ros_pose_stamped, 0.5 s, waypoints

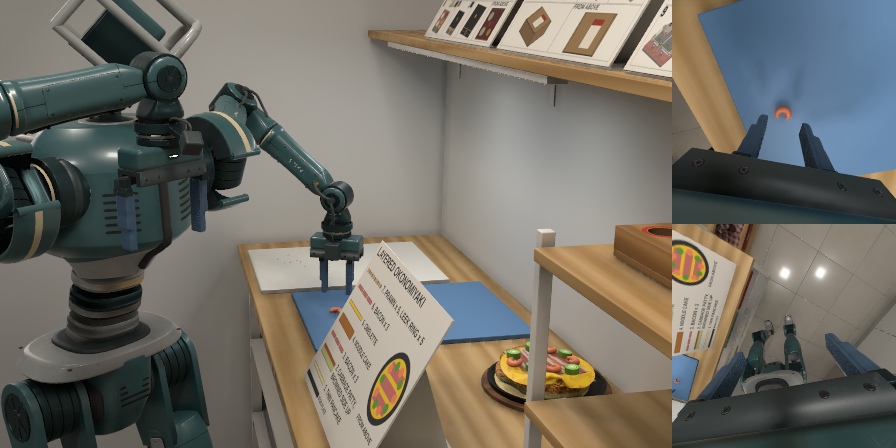R 323 -141 398, 0 0 -100, 0 -100 0, 110. L 61 562 74, -1 1 -100, 92 39 0, 45. Base. Camera 1221 -893 711, -60 76 -25, 78 62 0
right_pose: {position: {x: 0.3233, y: -0.1409, z: 0.3978}, orientation: {x: -1.000, y: 0.000, z: 0.000, w: 0.001}}
right_gripper: {position: 0.1100}
left_pose: {position: {x: 0.0610, y: 0.5620, z: 0.0739}, orientation: {x: -0.553, y: -0.833, z: -0.002, w: 0.007}}
left_gripper: {position: 0.0448}
base: {forward: 0.0000, left: 0.0000, turn_left: 0.000}

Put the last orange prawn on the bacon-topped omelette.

left_pose: {position: {x: 0.0611, y: 0.5620, z: 0.0245}, orientation: {x: -0.553, y: -0.833, z: -0.002, w: 0.007}}
base: {forward: -0.0002, left: 0.0001, turn_left: 0.000}
